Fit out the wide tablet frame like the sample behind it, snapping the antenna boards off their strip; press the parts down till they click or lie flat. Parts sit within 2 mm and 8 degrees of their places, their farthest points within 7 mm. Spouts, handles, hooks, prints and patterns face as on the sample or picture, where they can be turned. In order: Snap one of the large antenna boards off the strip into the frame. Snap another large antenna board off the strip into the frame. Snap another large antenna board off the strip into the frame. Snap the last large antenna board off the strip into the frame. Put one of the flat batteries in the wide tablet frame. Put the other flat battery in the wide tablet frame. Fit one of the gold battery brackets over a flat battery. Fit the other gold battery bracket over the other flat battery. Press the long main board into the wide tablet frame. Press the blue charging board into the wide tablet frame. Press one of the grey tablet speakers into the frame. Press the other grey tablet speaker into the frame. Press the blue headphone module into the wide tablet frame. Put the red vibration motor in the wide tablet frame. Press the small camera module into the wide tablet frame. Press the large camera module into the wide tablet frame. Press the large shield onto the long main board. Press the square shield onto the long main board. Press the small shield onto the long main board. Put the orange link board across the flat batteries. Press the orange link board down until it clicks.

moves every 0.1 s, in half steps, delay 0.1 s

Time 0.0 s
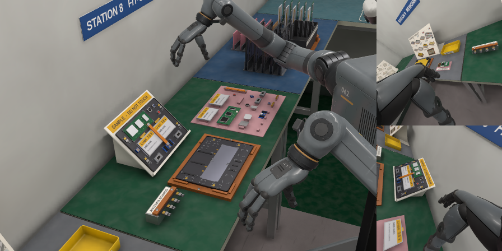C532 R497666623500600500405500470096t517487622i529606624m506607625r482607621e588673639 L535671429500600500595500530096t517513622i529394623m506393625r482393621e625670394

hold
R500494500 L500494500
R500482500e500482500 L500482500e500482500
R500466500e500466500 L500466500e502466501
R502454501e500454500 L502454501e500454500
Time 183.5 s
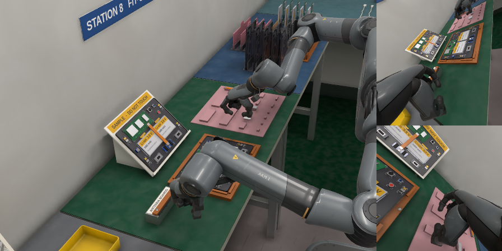C532 R538704587506599514415498553017t517523607i526569609m506543575r487540567e611646640 L492700461500600500542500409009t517472607i526436609m506456574r487460566e583664411

R534520550503498497500
R519526526502500496500
R507518510
R501506503
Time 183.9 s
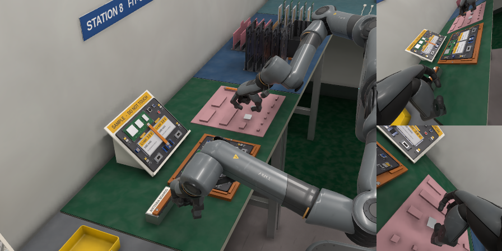C532 R547708599509598516414499552017t517523607i526569609m506543575r487540567e623643646 L492699461500600500542500409009t517472607i526436609m506456574r487460566e583664411

hold
hold
R501512503
R500522504
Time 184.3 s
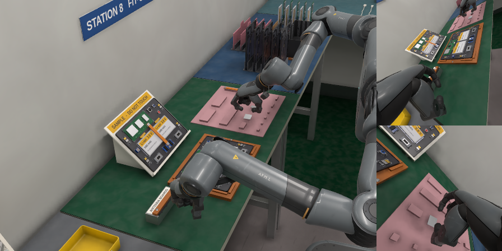C532 R547709599509598517415499552017t517523607i526569609m506543575r487540567e623644646 L492700461500600500542500409009t517472607i526436609m506456574r487460566e583664411

R502526505
R502524505
R503518503498500499500
R501514503
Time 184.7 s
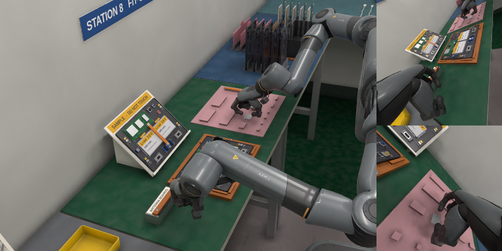C532 R547714601509598517415499552017t517523607i526569609m506543575r487540567e624646646 L492700461500600500542500409009t517472607i526436609m506456574r487460566e583664411

R501510503
R502506501
R502504501
hold
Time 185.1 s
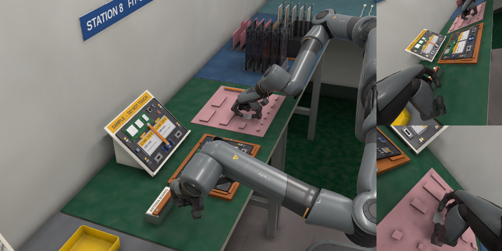C532 R547716601509598516415500552017t517523607i526569609m506543575r487540567e624647646 L492700461500600500542500409009t517472607i526436609m506456574r487460566e583664411

R500500500
Rt500503500i500497500
Rt500505500i500495500
hold
Ri500495500
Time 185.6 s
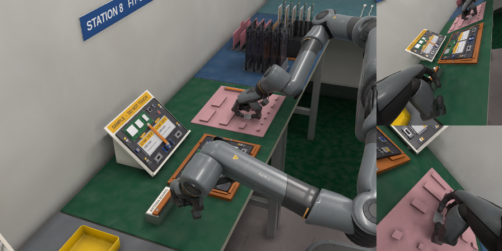C532 R547716601509598516415500552011t517527607i526565609m506543575r487540567e624647646 L492700461500600500542500409009t517472607i526436609m506456574r487460566e583664411

Rt500502500i500495500
Rt500498500i500499500
Rt500500499i500498498m500500499r500500499
Rt501503498i500497497m500500497r500500497
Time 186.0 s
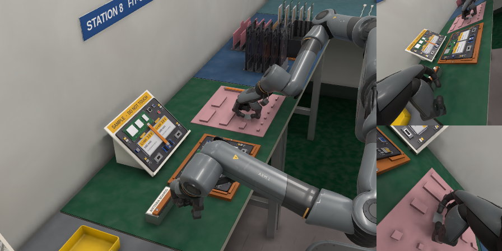C532 R547716601509598516415500552010t517526608i525563609m506543575r487540567e624647646 L492700461500600500542500409009t517472607i526436609m506456574r487460566e583664411

Rt501506498i500494497
Rm500500497r500500497
Rm500500497r500500497
Rm500500497r500500497
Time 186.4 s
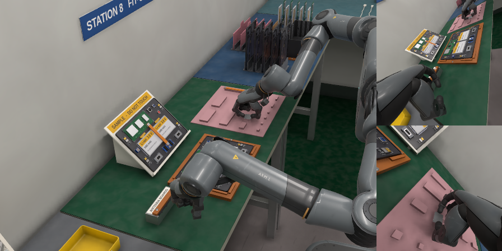C532 R547716601509598516415500552010t517527608i525563609m506543571r487540563e624647646 L492700461500600500542500409009t517472607i526436609m506456574r487460566e583664411

Rm500500497r500500497
R500498500m500500497r500500497
R500484500
R497464497m500500497r500501497
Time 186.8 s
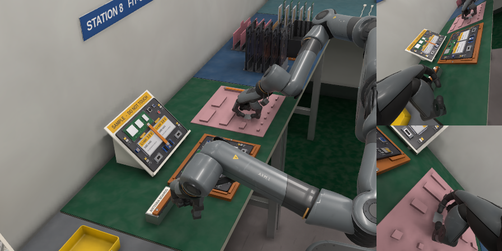C532 R547715601509598516415500552010t517527608i525563609m506543567r487541559e624646646 L492700461500600500542500409009t517472607i526436609m506456574r487460566e583664411

R483450475497502501500
R465446451495502502500e450488484
R446462425495502502500m500501498r500501499
R433482409494502504500
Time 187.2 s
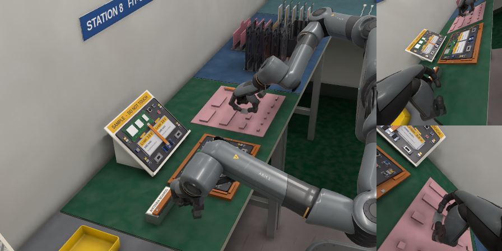C532 R542705594508599513415500553010t517527608i525563609m506543565r487541557e619644645 L492700461500600500542500409009t517472607i526436609m506456574r487460566e583664411

R429494400494502504500
R429498400496502505500e409522429
R430498401493502506500e416512423
R431498404493500506500e428510422
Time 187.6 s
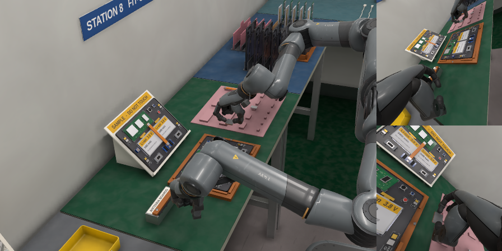C532 R526704572506599509416500554010t517527608i525563609m506544564r486542557e599650631 L492700461500600500542500409009t517472607i526436609m506456574r487460566e583664411

R431500404493500506500e435510416
R430500403493502506500e440510408
R431500405493502506500e449504407
R432504406493500506500e457500404
